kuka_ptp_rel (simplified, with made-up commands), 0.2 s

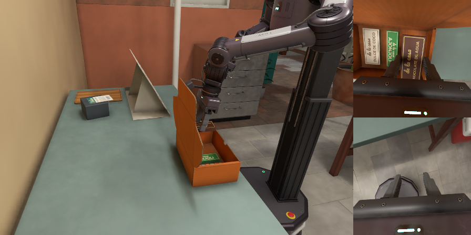R joints -35 49 -14 131 -22 -60 69, 311 -223 914, 38 0 -92, 0 -100 0, 48. L joints 52 53 -74 87 -62 -28 122, 506 292 902, 20 3 -98, 15 -99 0, 48. Torso joints 880. Base. Camera 668 1053 1314, -9 -89 -45, -100 8 4

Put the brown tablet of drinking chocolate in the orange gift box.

R: PTP_REL {A1 -0.05, A2 0.05, A3 0.02, A4 0.02, A5 0.03, A6 0.03, A7 0.01}
L: PTP_REL {A1 -2.45, A2 -3.41, A3 -1.44, A4 -6.63, A5 5.84, A6 0.27, A7 -4.79}
L: GRIP(44.8)
